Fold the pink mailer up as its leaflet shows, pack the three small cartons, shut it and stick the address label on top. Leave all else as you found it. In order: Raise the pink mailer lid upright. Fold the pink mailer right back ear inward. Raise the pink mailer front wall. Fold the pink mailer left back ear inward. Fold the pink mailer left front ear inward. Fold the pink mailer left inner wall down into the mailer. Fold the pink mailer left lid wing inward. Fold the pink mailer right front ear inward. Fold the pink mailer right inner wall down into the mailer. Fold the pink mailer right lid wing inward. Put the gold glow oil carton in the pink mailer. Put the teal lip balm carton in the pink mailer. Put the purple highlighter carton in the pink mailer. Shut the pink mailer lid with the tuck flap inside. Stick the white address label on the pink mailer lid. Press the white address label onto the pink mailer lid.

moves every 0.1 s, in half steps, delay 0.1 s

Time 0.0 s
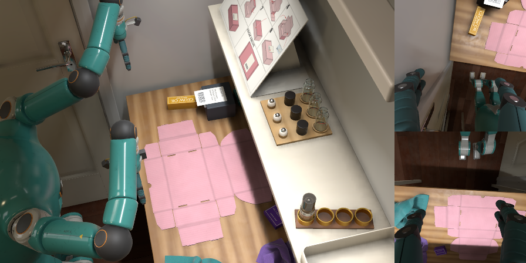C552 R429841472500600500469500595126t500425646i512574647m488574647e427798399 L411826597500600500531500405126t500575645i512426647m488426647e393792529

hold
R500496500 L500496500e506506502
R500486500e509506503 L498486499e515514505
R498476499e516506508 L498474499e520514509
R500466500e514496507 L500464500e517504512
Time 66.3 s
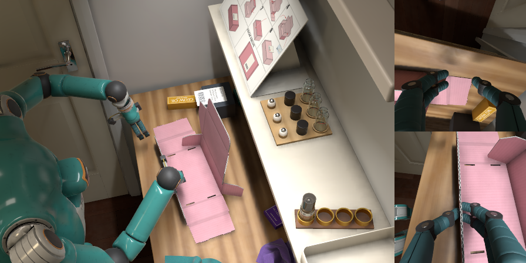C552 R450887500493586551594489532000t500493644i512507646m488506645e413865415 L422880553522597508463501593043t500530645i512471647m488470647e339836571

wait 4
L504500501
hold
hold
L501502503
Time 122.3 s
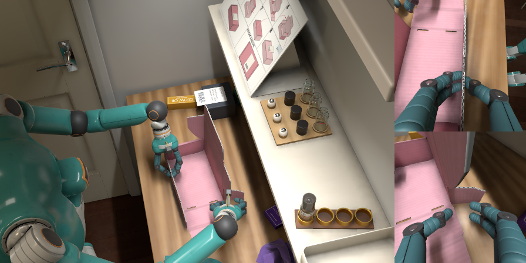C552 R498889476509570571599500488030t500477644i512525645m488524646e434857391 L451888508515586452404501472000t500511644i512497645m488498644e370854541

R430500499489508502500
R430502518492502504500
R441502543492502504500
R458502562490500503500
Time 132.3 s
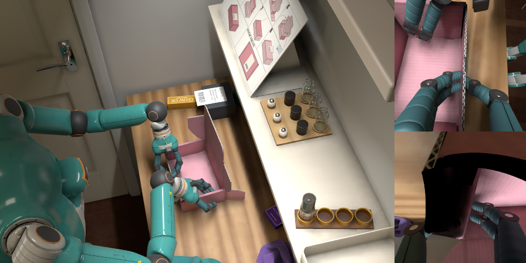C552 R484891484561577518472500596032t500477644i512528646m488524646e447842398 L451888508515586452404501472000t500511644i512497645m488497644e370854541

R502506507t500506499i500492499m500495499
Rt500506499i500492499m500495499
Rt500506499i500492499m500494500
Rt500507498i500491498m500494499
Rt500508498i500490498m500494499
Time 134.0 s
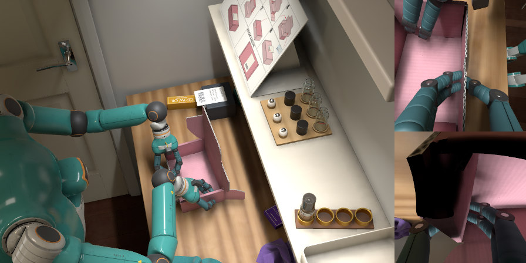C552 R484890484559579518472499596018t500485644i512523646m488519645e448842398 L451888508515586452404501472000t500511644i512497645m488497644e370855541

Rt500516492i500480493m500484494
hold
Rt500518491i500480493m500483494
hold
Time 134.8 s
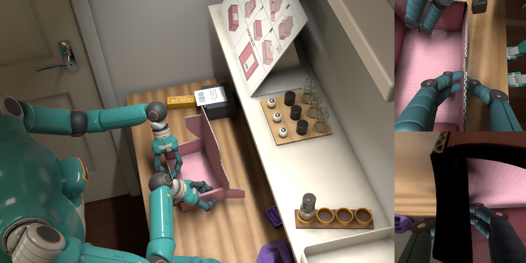C552 R485891483568570520472500596005t500491642i512512644m488513645e446844397 L451888508515586452404501472000t500511644i512497645m488497644e370854541

R502516501505500487500t500501500i500499500m500495498
R502524501503500492500t500502500i500498500
R500528500500500494500t500502500m500495499
R500528500m500497500
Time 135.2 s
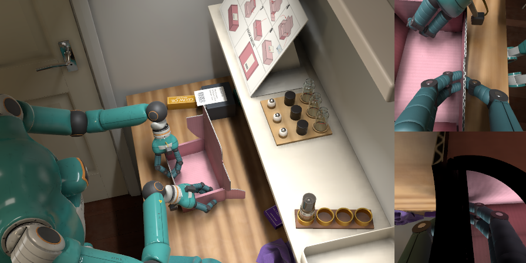C552 R485891483576561523472499596006t500489643i512513645m488513645e444846396 L451888508515586452404501472000t500511644i512497645m488497644e370854541

hold
hold
Ri500498500
hold
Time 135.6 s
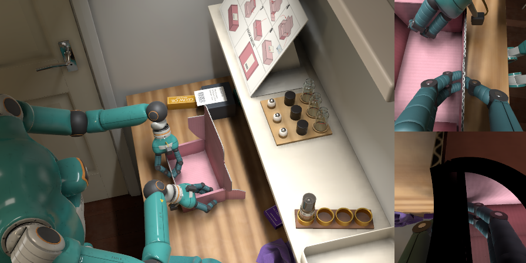C552 R485892483574563522472500596006t500489644i512513645m488512646e444846396 L452888508515586452404501472000t500511643i512497645m488497644e370854541

Rt500503499
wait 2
Rt500501500i500499500m500499500
Rt500499500i500501500m500501500 L495528502
Rt500498500i500502500m500502500 L495530502
Rt500498500i500503500m500502500
Ri500502500 L493532502
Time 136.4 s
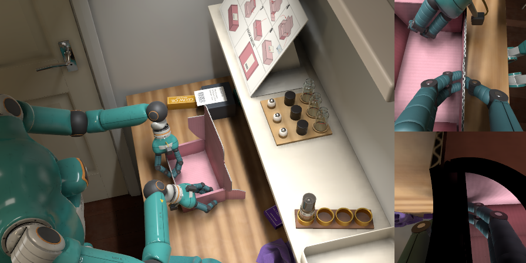C552 R485892483574563522472500596009t500487644i512514646m488513646e444846396 L452888508515586452404501472000t500511643i512497645m488497644e370854541

Ri500501500
R499512497t500496500i500503500m500504500e496506499
R497494497t500497500i500501500m500501500
R495474496t500492501i500506501m500507501
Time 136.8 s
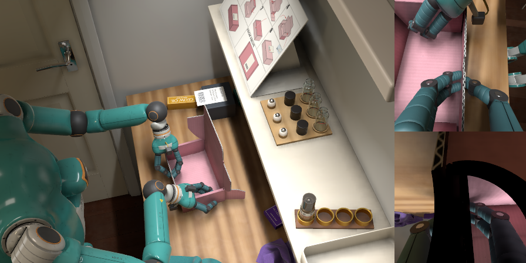C552 R485892483574563522472500596014t500484645i512516646m488516646e445846396 L451888508515586451404501472000t500511643i512497645m488497643e370854541

R490456499t500496501i500502501m500502501
R484446497506498494500t500492501i500508501m500508501
R477444492511494498500t500497500i500502500m500502500
R474444485516490501500t500493500i500508500m500508500
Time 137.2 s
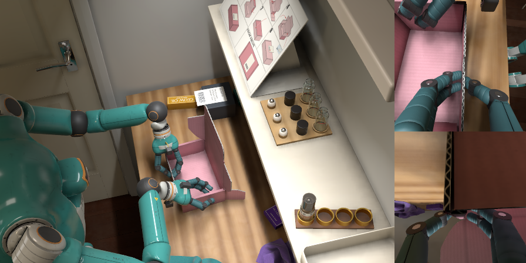C552 R482881482577559525471498596027t500477646i512521647m488521647e446845394 L452888508515586452404501472000t500511643i512497645m488497643e370855541

R471444479521484505500t500498500i500502500m500502500
R479452468525482507500t500493500i500508500m500508500
R491464452525482507500t500498500i500502500m500502500e499472398
R499470442525482507500t500493500i500507500m500507500
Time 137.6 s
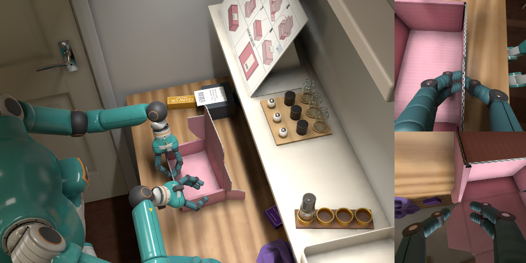C552 R476869476571556543461481590038t500472646i512527647m488527647e447842380 L452888508515586452404501472000t500511643i512497645m488497643e370855541

R504474440525482507500t500498500i500501500m500501500
R504478453525482507500t500493500i500507500m500507500
R505478474525482507500t500498500i500502500m500502500
R514480496525482507500t500493500i500508500m500508500
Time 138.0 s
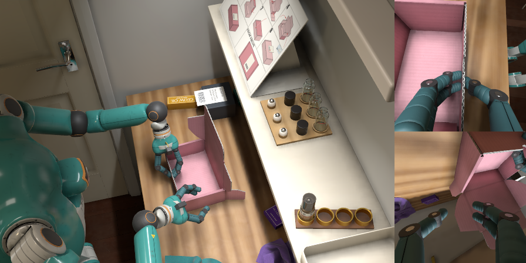C552 R476863466562549561451463579048t500466646i512532647m488532647e444834357 L452888508515586452404501472000t500511643i512497645m488497643e370855541

R532480507525482507500t500498500i500502500m500502500
R550484515525482507500t500493500i500508500m500508500
R564484522525482507500t500499500i500501500m500501500
R576484531525482507500t500493500i500508500m500508500
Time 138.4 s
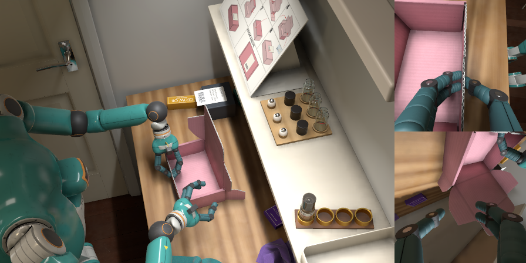C552 R484858468551539577444447564059t500461646i512537647m488537647e443828349 L452888508515586452404501472000t500511643i512497645m488497643e370855541

R584486538525482507500t500494500
R567492532520486505500
R532498517
R507502504
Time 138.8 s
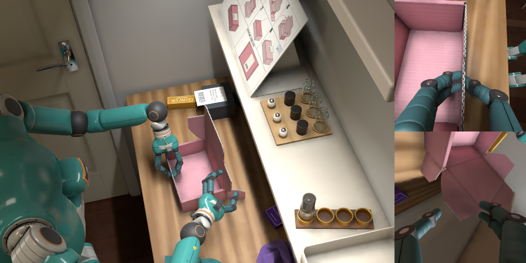C552 R498855474541527587440436548070t500455646i512543647m488543647e448824354 L452888508515586452404501472000t500511643i512497645m488497643e370855541

hold
hold
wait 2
R501506503
R501508503
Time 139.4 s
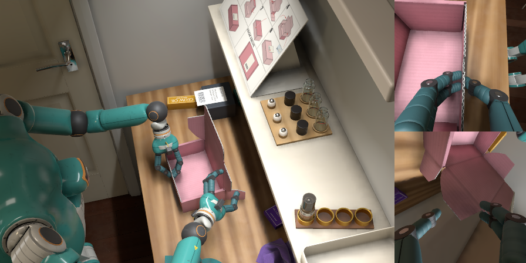C552 R498855474541527587440436548071t500455646i512544647m488544647e448824354 L452888508515586452404501472000t500511643i512497645m488497643e370855541

hold
hold
R502502501
R498502499498500499500t500503500i500497500m500497500
R482506485486506497500t500504500
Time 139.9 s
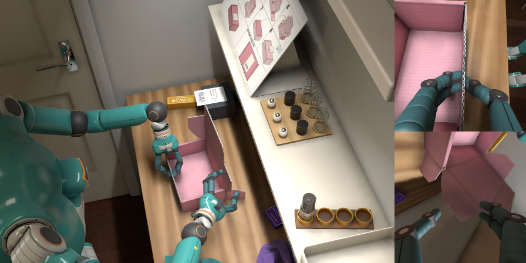C552 R498855474541527587440436548071t500455646i512544647m488544647e448825355 L452888508515586452404501472000t500511643i512497645m488497643e370855541

R464510471472514497500t500502500i500498500m500498500
R454514469464518494500t500503500i500497500m500497500
R453518477462518493500t500511499i500492499m500492499
R453520490460518495500t500505500i500495500m500495500e519488524
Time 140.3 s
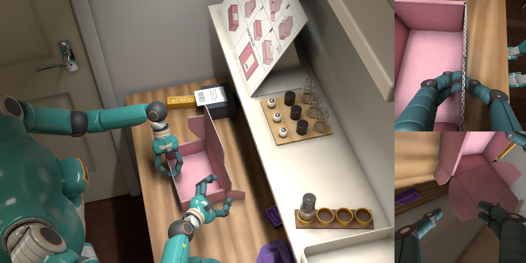C552 R491857469549540578442448563066t500458646i512541647m488541647e447822351 L451888508515586452404501472000t500511643i512497645m488497643e370855541

R455520501461518495500t500503500i500497500m500497500e526498547
R455522514461518495500t500510498i500491499m500491499
R455528525460518495500t500505500i500495500m500495500
R463528534460520493500i500495500m500496500
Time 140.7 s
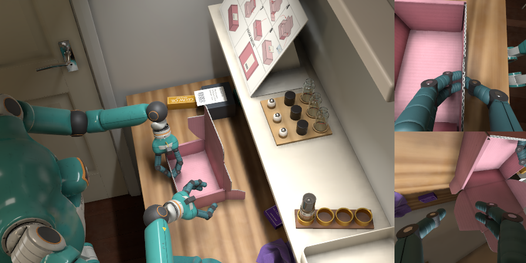C552 R481862468560556557450471581051t500466645i512534646m488534646e452822360 L452888508515586452404501472000t500511643i512497645m488497643e370854541

R472530537462520493500t500503500i500497500m500497500
R490534537461520495500t500502500i500498500m500498500
R506540538460518495500t500503500i500497500m500497500
R517544537461518495500t500511497i500491498m500492498
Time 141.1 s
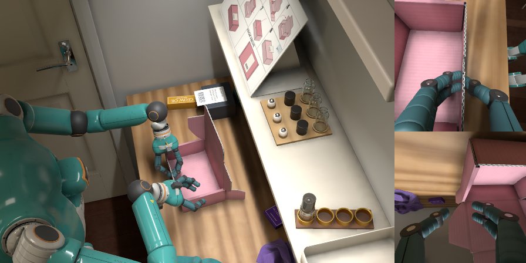C552 R474868475569566531461498592040t500472645i512529646m488529646e456829385 L452888508515586452404501472000t500511643i512497645m488497643e370854541

R522546535462518493500t500504500i500496500m500496500
R526548524470512494500t500502501i500496501m500496501
R525548513480506495500t500501502i500497501m500497501
R527552507484502497500m500496500
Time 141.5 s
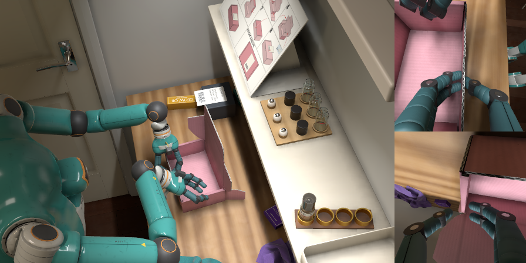C552 R478877481574567505472525593030t500477644i512524646m488524646e454831406 L452888508515586452404501472000t500511643i512497645m488497643e370854541

R526550509486500497500t500505499i500496499m500496499
R518534508t500512495i500490497m500490497
Rt500504500i500500501m500496500
Rt500501502i500502501m500498501
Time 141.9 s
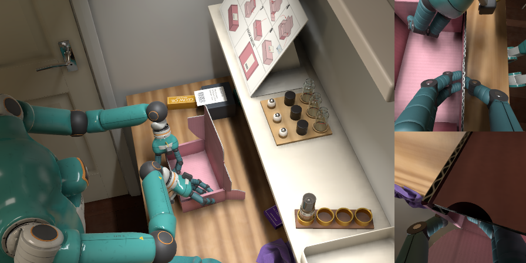C552 R483887483576565498473534590019t500483644i512519646m488519645e451833411 L452888508515586452404501472000t500511643i512497645m488497643e370854541

Rt500499503m500499502
Rt500503501m500497501
R502504501t500505500m500496500
Rt500505500m500495500
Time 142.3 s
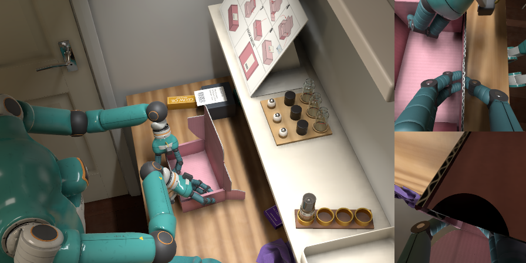C552 R483887482576565498473534590016t500485646i512521647m488516647e451833411 L452888508515586452404501472000t500511643i512497645m488497643e370854541

Rt500505500m500495500
Rt500505500m500500499
Rt500503498i500497499m500496498
Rt500512494i500490497m500489496
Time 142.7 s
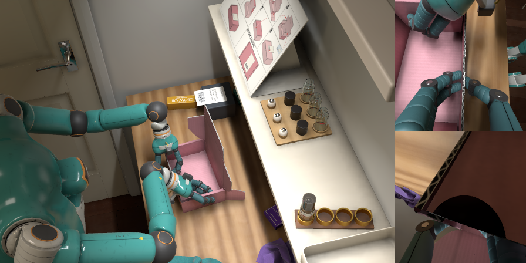C552 R483887482576565498473534590010t500490646i512521647m488514647e451833411 L452888508515586452404501472000t500511643i512497645m488497643e370854541

Rt500517491i500485495m500483494
Ri500487496m500485494
Rm500485494
R502502501498500499500
hold
Rt500517491i500488496m500484494
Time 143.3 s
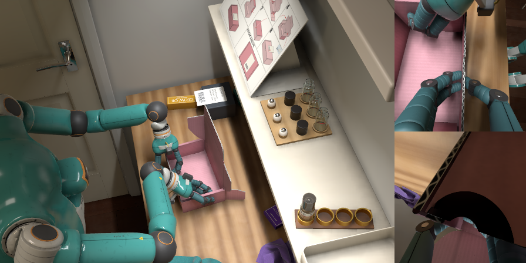C552 R483887482576565498473534590006t500492645i512518646m488512646e451833411 L451888508515586452404501472000t500511643i512497645m488497643e370854541

Rt500520489i500486495m500483492
Rt500522487i500484494m500481491
Rt500523486i500483493m500480490
Rm500480491
hold
hold
hold
R502500501
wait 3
R503500499511500504500
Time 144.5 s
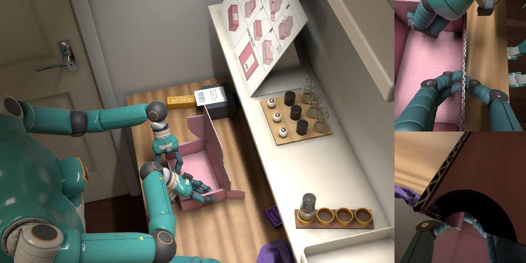C552 R483887482576565498473534590005t500492645i512518646m488511646e451833411 L451888508515586452404501472000t500511643i512497645m488497643e370854541

R503500497521500507500e510500465
R503498497526500509500t500520489i500485495m500482492
R503500499527500507500t500521488i500485494m500480491
R503500499527500507500t500522487i500485494m500478490
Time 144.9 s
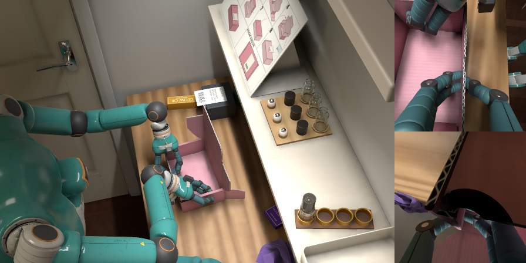C552 R483887482573568507472521594004t500493644i512517646m488512647e452834405 L451888508515586452404501472000t500511643i512497645m488497643e370854541

R503500499526500509500
R503498499526500509500t500521488m500477489
R503500499527500507500
R503500499527500507500i500488495m500476488
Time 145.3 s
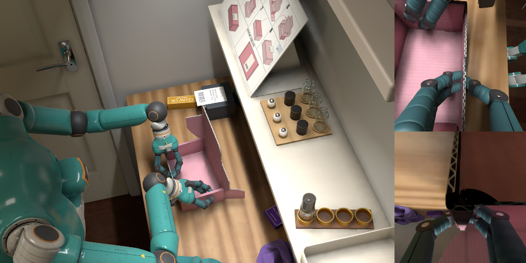C552 R483886482569569520471501596003t500493644i512514645m488513647e452835396 L451888508515586452404501472000t500511643i512497645m488497643e370855541

R504500499526500509500
R504500499528502510500
R504498499529502508500
R504500499529500508500i500490496m500473487
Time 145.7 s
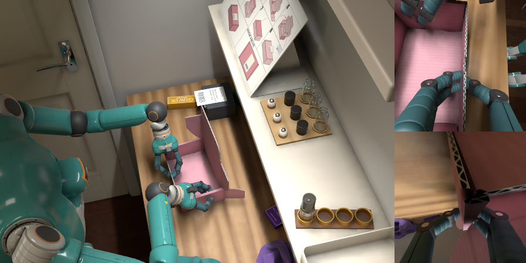C552 R483886482565568534472480594003t500494644i512513645m488515648e451837387 L451888508515586452404501472000t500511643i512497645m488497643e370855541

R504500499527500507500
R504500499517502506500t500520489i500491496m500471485
R504500501508502503500
hold
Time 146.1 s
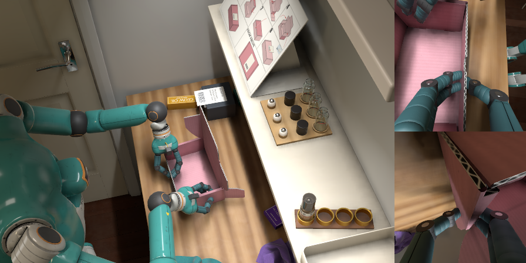C552 R483886481562565545472464589004t500494643i512513645m488517648e449839380 L451888508515586452404501472000t500511644i512498645m488497643e370855541

hold
R503506503t500510495i500496498m500484494e502498501
R503510503t500499500i500499500m500499500
Rt500498500i500501500m500501500
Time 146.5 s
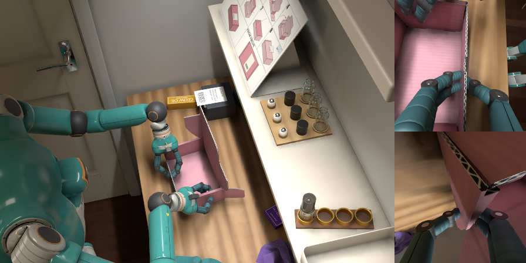C552 R483886481562564545472464589004t500494644i512513645m488517649e449839380 L451888508515586452404501472000t500511643i512498645m488497643e370855541

Rt500498500i500503500m500502500
Rt500497500i500504500m500503499
R502504501t500491500i500508500m500505498
Rt500488501i500506501m500502498
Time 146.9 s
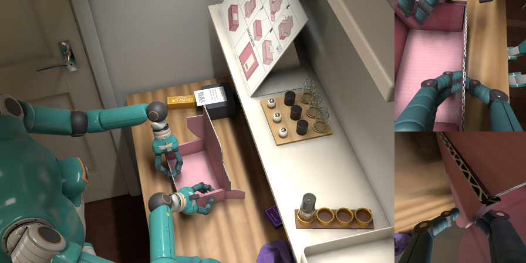C552 R483886481562564545473463589010t500490644i512516645m488520649e449839381 L452888508515586452404501472000t500511643i512497645m488497643e370854541

Rt500491501i500502501m500500499
hold
Rm500498500
hold
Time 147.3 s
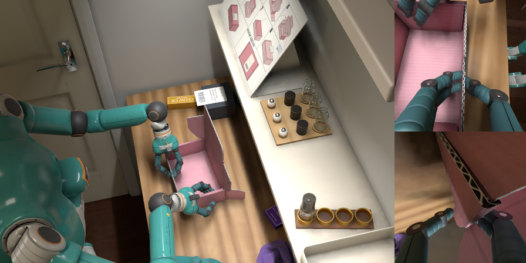C552 R483887481562564546473463589024t500479645i512520646m488521647e449839380 L452888508515586452404501472000t500511643i512497645m488497643e370854541

R502500501497500503500
R499494502481498512500
R499486504465494522500
R499484504457492527500m500499499
R497486503454492529500m500499499
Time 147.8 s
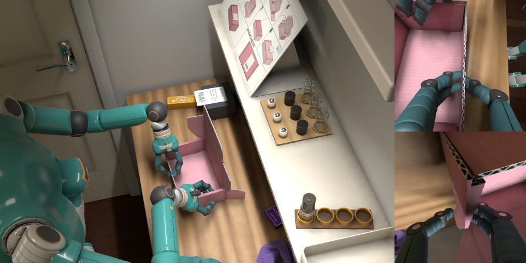C552 R483885481555574538474472593024t500479645i512520646m488521647e453834385 L452888508515586452404501472000t500511643i512497645m488497643e370854541

R497486503454494529500
R498488506455498527500t500499500
R498490506453502526500t500502500i500498500m500498500
R497492508451504525500
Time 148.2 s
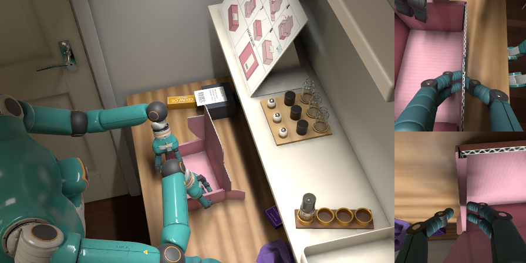C552 R481883481538592512473499596023t500479645i512520646m488519646e458824400 L452888508515586452404501472000t500511643i512497645m488497643e370854541

R499492508452506524500t500503499i500497499m500497499 L493530502
R500494506457506521500t500502500i500497500m500498500
R501498504472504514500t500503501i500496501m500496501
Ri500499501m500497501
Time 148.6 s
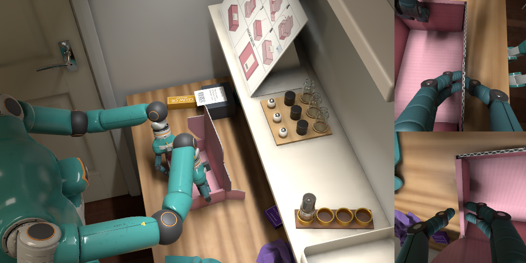C552 R480881482521595478473527592018t500482645i512518646m488517646e456817421 L452888508515586452404501472000t500511643i512497645m488497643e370854541

Rt500504500i500502500m500495500
Rt500505500m500501499
Rt500505500m500501499
Rt500505500
